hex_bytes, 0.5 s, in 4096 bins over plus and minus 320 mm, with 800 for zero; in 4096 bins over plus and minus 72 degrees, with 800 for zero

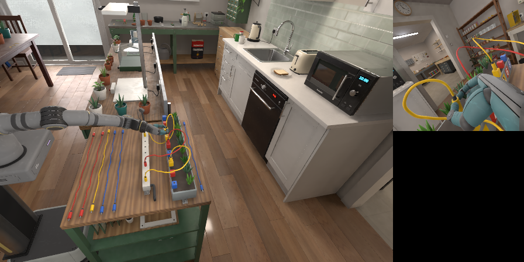R -117 661 824, 81 28 52, 54 1 -84, 3, tips 15 27 90, 15 48 91, 5 38 53. Base. Camera 1595, 4 63 78, 100 -6 0

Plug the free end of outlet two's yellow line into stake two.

7F48058007FE802804FFD800800800800800800800800800800800800
